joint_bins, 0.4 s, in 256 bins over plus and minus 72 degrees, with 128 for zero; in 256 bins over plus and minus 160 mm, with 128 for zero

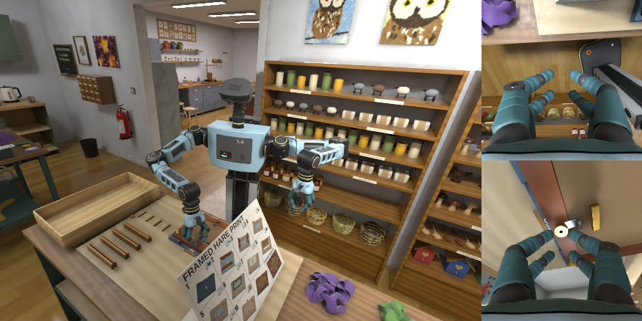R joints 73 23 -83 87 -107 78 96, 513 -22 74, 11 17 -98, -84 55 0, 21, tips 19 -19 131, 19 18 131, -19 19 131, -19 -19 131. L joints 67 101 -56 132 -79 95 -76, 320 372 212, 0 0 -100, -32 -95 0, 21, tips 18 19 131, 19 -19 131, -19 -19 131, -19 19 131. Torso joints 723. Base. Camera 1159 336 787, -87 -25 -42, -29 96 4

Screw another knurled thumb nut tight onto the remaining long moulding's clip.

130 122 127 115 145 138 30 49 128 128 128 128 128 128 128 128 128 128 128 128 128 128 128 128 128 128 128 48 128 128 128 128 128 128 128 128 128 128 128 128 128 128 128 128
